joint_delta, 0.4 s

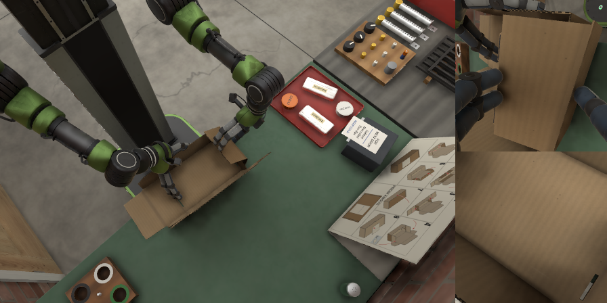R joints -16 -19 90 56 -69 45, 341 -28 24, 37 32 -87, 51 -85 -10, 126, tips 0 -85 140, 12 84 141, -12 84 141. L joints 2 -7 94 8 -93 -97, 386 112 94, -12 -74 -66, 0 66 -75, 68, tips 0 51 146, 12 -35 147, -12 -35 147. Torso joints 836. Base. Camera 702 -137 989, -30 24 -92, 69 72 -4

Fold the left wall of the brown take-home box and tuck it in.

R508506481524498497500t500500500i500500500m500475509 L445477534419530548481t500491499i500506499m500510499 B500500500
